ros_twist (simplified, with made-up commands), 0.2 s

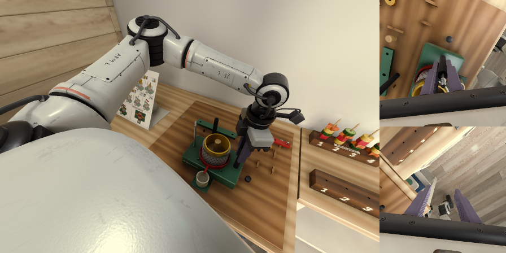R 490 -279 205, 0 0 -100, -50 -87 0, 60. L 443 129 134, 0 0 -100, -71 -70 0, 18. Base. Head 46 45. Camera 126 59 551, 49 51 -71, 72 -69 0

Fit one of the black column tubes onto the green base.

right_twist: {linear: {x: 0.000, y: 0.000, z: 0.000}, angular: {x: 0.00, y: 0.00, z: 0.00}}
right_gripper: {position: 0.060}
left_twist: {linear: {x: 0.000, y: 0.000, z: 0.000}, angular: {x: 0.00, y: 0.00, z: 0.00}}
left_gripper: {position: 0.033}
cmd_vel: {linear: {x: 0.000, y: 0.000}, angular: {z: 0.00}}
head: {pan: 0.00, tilt: 0.00}
